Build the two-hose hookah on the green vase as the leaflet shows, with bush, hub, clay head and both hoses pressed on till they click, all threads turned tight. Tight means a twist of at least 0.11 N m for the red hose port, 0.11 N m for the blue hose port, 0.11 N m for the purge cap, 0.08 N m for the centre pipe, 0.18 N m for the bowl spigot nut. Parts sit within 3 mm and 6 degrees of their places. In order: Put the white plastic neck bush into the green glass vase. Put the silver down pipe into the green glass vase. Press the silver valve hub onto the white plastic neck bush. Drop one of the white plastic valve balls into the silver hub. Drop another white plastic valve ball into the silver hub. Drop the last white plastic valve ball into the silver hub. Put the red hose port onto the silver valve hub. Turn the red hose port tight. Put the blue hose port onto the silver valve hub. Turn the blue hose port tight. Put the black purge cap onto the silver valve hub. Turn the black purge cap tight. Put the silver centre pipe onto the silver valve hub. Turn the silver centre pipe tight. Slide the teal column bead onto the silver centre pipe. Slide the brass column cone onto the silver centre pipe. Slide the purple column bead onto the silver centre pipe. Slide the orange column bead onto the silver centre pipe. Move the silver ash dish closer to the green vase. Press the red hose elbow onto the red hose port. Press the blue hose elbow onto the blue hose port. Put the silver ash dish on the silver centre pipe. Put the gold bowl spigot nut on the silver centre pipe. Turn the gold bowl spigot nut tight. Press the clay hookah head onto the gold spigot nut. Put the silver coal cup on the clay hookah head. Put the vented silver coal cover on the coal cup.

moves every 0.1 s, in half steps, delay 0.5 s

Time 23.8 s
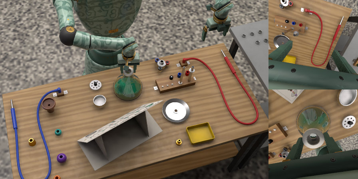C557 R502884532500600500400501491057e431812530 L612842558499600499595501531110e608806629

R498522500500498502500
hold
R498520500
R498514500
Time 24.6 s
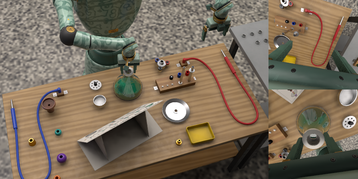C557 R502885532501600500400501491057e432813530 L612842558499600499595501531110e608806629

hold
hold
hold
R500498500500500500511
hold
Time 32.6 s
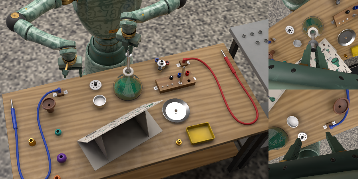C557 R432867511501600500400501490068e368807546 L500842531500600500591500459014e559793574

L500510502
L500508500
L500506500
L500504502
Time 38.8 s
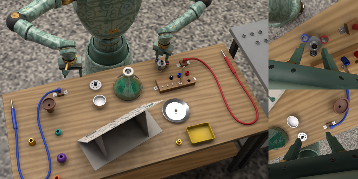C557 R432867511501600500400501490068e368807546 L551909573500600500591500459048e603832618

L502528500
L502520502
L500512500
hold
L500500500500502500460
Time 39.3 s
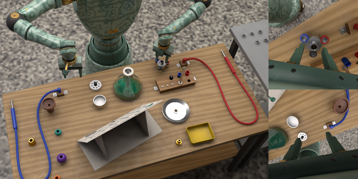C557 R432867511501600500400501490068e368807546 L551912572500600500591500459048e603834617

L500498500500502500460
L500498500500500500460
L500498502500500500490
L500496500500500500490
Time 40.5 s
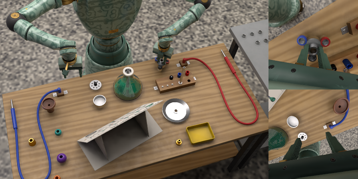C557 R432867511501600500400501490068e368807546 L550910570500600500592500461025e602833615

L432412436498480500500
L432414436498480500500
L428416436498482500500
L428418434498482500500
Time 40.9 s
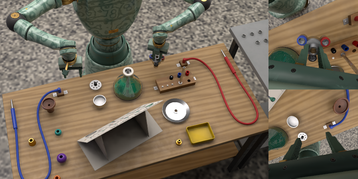C557 R432867511500600500400500490068e368807546 L538890560500600500597500474025e597823601

L425422432498480500500
L425430432498478500500
L430452438498476500500
L439476445498478500500
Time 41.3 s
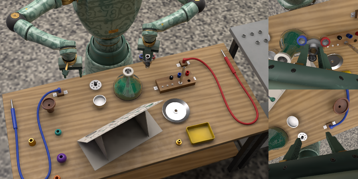C557 R432867511500600500400500490068e368807546 L525873547500600501599500487025e587813589

L463504464498484500500
L486520486498490500500
L500514498
L502504502
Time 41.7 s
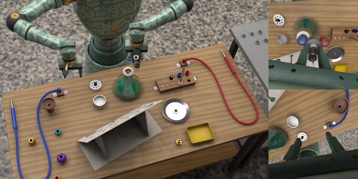C557 R432867511500600500400500490068e368807546 L506857531500600501600500506025e564799574

hold
hold
hold
hold
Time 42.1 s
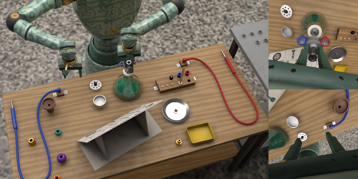C557 R432867511501600500400501490068e368807546 L501860525500600500599500515025e558800571

hold
L500496504
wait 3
L499504508
L498514518
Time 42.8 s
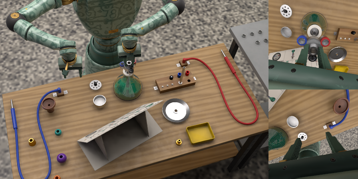C557 R432867511501600500400501490068e368807546 L501860526500600500599500514025e558800571

L497520527502500500500
L495522529e508518499
L496516519502502500500e506516499
L497510508
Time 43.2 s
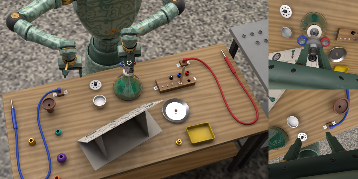C557 R432867511501600500400501490068e368807546 L501860526500600500599500514025e558801571

L498506502
L500506502
L500506502
L500506502
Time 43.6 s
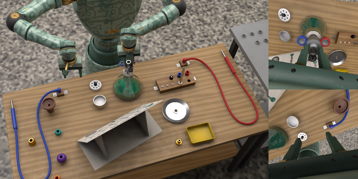C557 R432867511501600500400501490068e368807546 L501865531500600501599500514025e560804572

L500504500
L500504500
L498504502
hold
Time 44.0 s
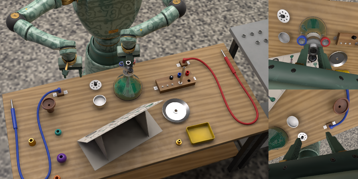C557 R432867511501600500400501490068e368807546 L501868531500600502599500514025e560805571

L500498502
hold
hold
hold
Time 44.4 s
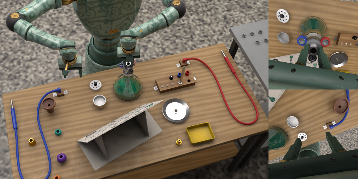C557 R432867511501600500400501490068e368807546 L500869531500600502599500514025e560806571

L500504502
L500514502
L500518502
L500518500
L500516500
L500514502
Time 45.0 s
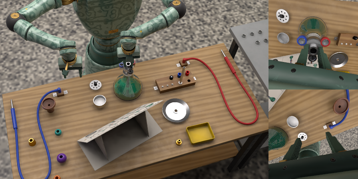C557 R432867511501600500400501490068e368807546 L501870531500600501599500514025e560807571

L500516502
L500522502500500498500
L500526502
L500526502
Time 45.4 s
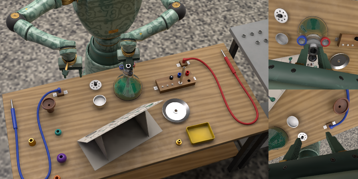C557 R432867511501600500400501490068e368807546 L501874531500600502599500514025e560810571

hold
hold
hold
L500514502
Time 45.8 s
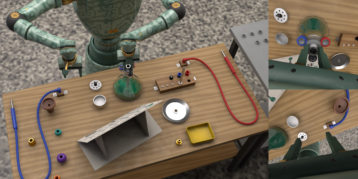C557 R432867511501600500400501490068e368807546 L500876531501600500599499513025e560810571

L500506502
L498500500
L498496500
L498492502
hold
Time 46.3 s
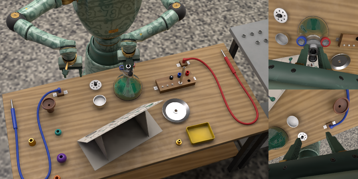C557 R432867511501600500400501490068e368807546 L501876531499600500599501513025e561810571

hold
hold
L500494500
L500498500502500498511
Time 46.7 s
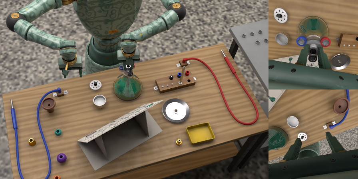C557 R432867511501600500400501490068e368807546 L501876531499600501599500513025e561810571

hold
hold
hold
L500498502
L500486502
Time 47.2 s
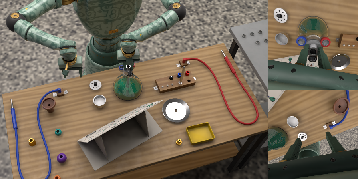C557 R432867511501600500400501490068e368807546 L501875531500600501599500514034e561810571

L502472502500500500488
L520456502500508500500
L546452500500520500500
L583478500500534500500
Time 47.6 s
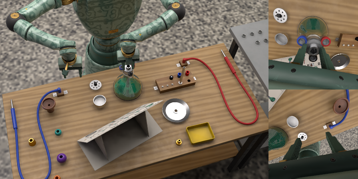C557 R432867511501600500400501490068e368807546 L500875531500600501599499514036e560810571

L607516499500546500500
L609550501502552500500
L601572500502554500500
L587586502500552500500
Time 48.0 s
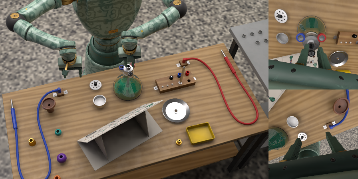C557 R432867511501600500400501490068e368807546 L505867531500600501600499506024e564805573

L579596503500550500500
L573600501500550500500
L570600500500550500500
L554594500498546500500
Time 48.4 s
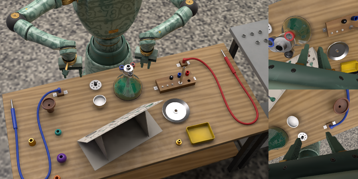C557 R432867511501600500400501490068e368807546 L529876531500600501595500468024e580816582

L538586501498540500500
L520562502498528500500
L506538501498516498500
L500518500500508498500
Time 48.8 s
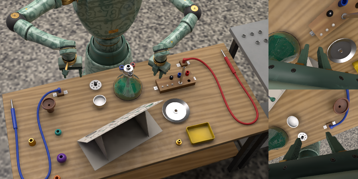C557 R432867511501600500400501490068e368807546 L545898531500600501576501435024e586832590

hold
hold
hold
hold
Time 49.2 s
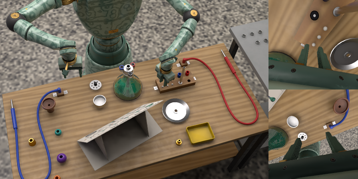C557 R432867511501600500400501490068e368807546 L551912531500600500559500419024e586841593

L498498498
hold
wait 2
L500508500
L500518500
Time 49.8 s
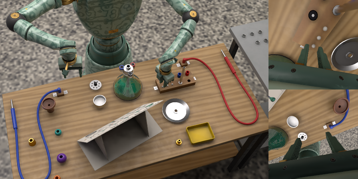C557 R432867511501600500400501490068e368807546 L551913531500600500558500419024e585841592

L500524500498500500500
L500522498
L500516500
L500508500
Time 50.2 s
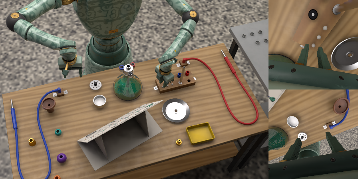C557 R432867511501600500400501490068e368807546 L551914531500600500558500419024e585842592

hold
L498500500500500500497
hold
L500500502500500500497
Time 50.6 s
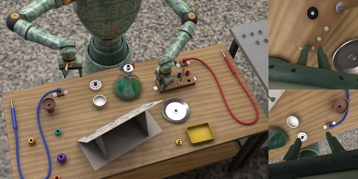C557 R432867511501600500400501490068e368807546 L551918530500600500558500419024e584844592

hold
L500498500500502500497
hold
L500498500500500500497
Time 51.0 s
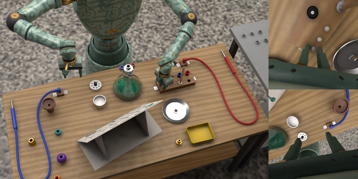C557 R432867511501600500400501490068e368807546 L551919530500600500558500419021e583844592

hold
L500500502500500500497
hold
L498498502
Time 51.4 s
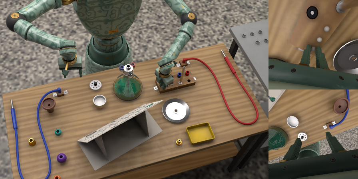C557 R432867511501600500400501490068e368807546 L551919530500600500558500418015e583844592

L498488500500498500500
L498474500500496500500
L490450499500492500500
L475430497500488500500
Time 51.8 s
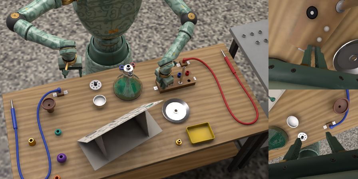C557 R432867511501600500400501490068e368807546 L551919530500600500558500418011e583844592

L457416493500482500500
L440410489500480500500
L430410488500480500500
L424416487500478500500
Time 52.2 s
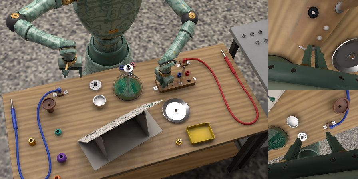C557 R432867511501600500400501490068e368807546 L549913530500600500561500420011e584841592

L418418486500478500500
L414420486500480500500
L414424486500480500500
L414430486500478502500
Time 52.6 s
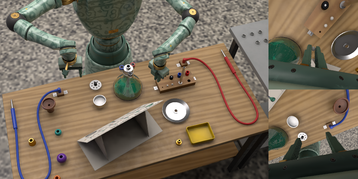C557 R432867511501600500400501490068e368807546 L537894528500600499571500430011e582831585

L418450488500476502500
L428472489500476500500
L455496493500482500500
L482514498500490500500
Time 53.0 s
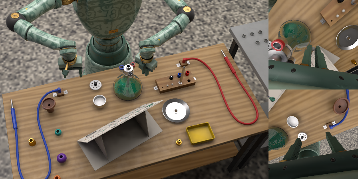C557 R432867511501600500400501490068e368807546 L519876525500600499582499443011e571819576

L496512500
hold
L500500502
hold
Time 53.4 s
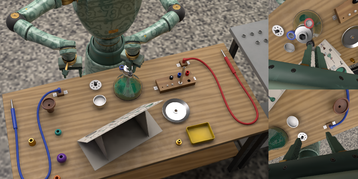C557 R432867511501600500400501490068e368807546 L503870522500600500590500457011e558812570

hold
hold
hold
hold
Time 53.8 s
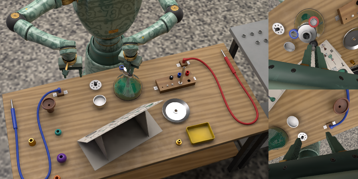C557 R432867511501600500400501490068e368807546 L503871522500600500591500459011e558813570

hold
L502504504
L503508506498500502500
L502510504
L500508502
L500506502
L500506502
L500506502
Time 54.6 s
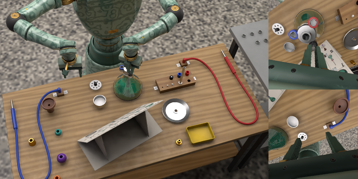C557 R432867511501600500400501490068e368807546 L503872523500600500591500458011e559814570

L500504500
hold
hold
hold
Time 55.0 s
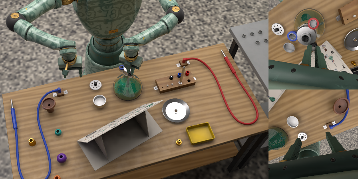C557 R432867511501600500400501490068e368807546 L503874523499600500591500459011e559815570

L500500502500500500510
hold
hold
hold
L500492502
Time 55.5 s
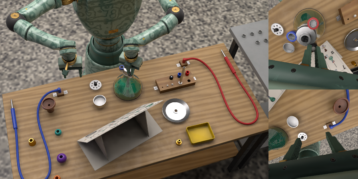C557 R432867511501600500400501490068e368807546 L504875523499600499591500459011e559816570

L500480502
L514474502500502500503
L539476507500506500500
L566496514500508500500
